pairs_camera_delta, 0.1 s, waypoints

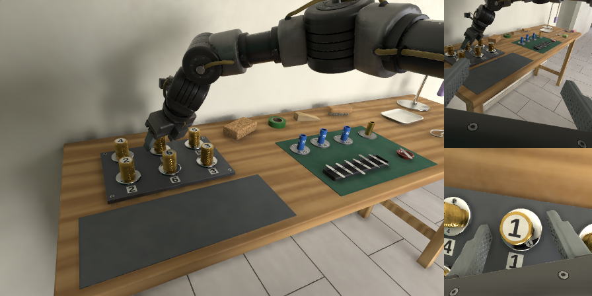R -165 -18 709, -46 51 73, 68 -33 66, 67. L -211 138 40, 49 -35 80, 85 40 -34, 110. Camera 394, 6 -86 -51

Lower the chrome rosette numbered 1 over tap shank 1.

R: position x=+28 y=-41 z=-50 rotation rx=+0.0 ry=-0.2 rz=-0.6 | L: position x=+1 y=+0 z=-1
